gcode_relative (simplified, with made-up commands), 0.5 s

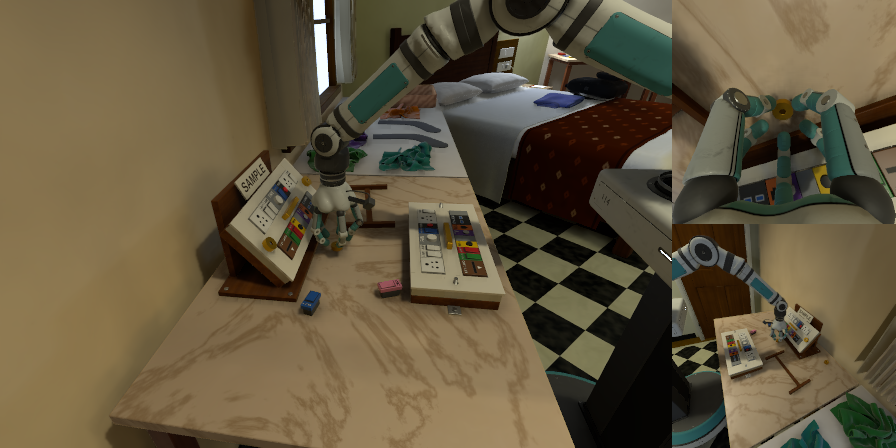R 686 -143 821, 0 0 -100, 99 17 0, 42, tips 0 -29 147, 28 -9 147, 17 23 146, -17 23 147, -27 -9 146. Base. Camera 541 583 1294, 17 -84 -51, -99 -17 -5

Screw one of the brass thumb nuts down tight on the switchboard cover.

G91 G1 X0.6 Y-1.3 Z-17.1 A0.0 B0.2 C0.0 S42.1
